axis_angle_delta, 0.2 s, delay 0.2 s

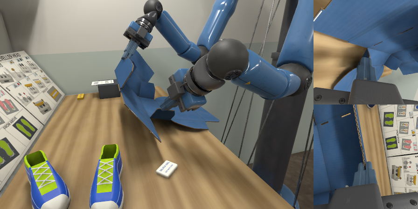R 625 -39 247, 58 34 -74, 79 -1 61, 3. L 548 198 130, 33 -69 -64, 10 -65 76, 0. Base. Camera 698 667 322, -23 -91 -35, -96 26 -3

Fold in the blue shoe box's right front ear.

right position: 0.0 -0.2 -3.7; rotation: 0.31 -0.16 0.94 0.5; gripper: 0.0
left position: 7.1 1.4 3.9; rotation: 0.28 -0.83 -0.48 29.8
base: 0.0 0.0 0.0
